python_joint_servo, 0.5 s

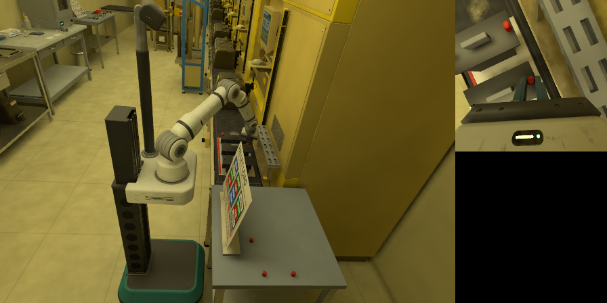R joints -47 58 82 28 20 131, 513 541 92, 12 37 -92, 95 -32 0, 17. Torso joints 611. Base. Camera 209 -997 1048, 9 82 -56, 99 -3 10
arm.servo_j([-0.822, 1.018, 1.436, 0.489, 0.354, 2.284])
arm.gripper.move(0.017)
torso.move(0.611)
base.move(0.000, 0.000, 0.000)

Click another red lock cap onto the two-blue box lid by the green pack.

arm.servo_j([-0.819, 1.034, 1.440, 0.544, 0.329, 2.225])
arm.gripper.move(0.008)
